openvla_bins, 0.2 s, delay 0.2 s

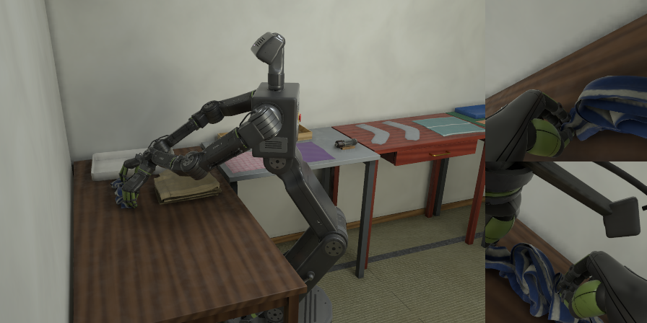R -524 96 2066, -36 92 17, -83 -23 -51, 0, tips 15 49 120, 22 54 125, 5 55 125, -12 51 122, -28 52 110. L -472 180 1946, -2 94 34, 74 -22 64, 0, tips 17 -46 121, 22 -58 126, 4 -52 124, -13 -50 122, -28 -52 109. Base. Camera 899, -1 -93 -37

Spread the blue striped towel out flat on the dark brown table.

128 127 127 128 127 129 0 128 128 128 128 128 128 128 128 128 128 128 128 128 128 128 128 127 127 126 127 129 0 128 128 128 128 128 128 128 128 128 128 128 128 128 128 128 128 128 128
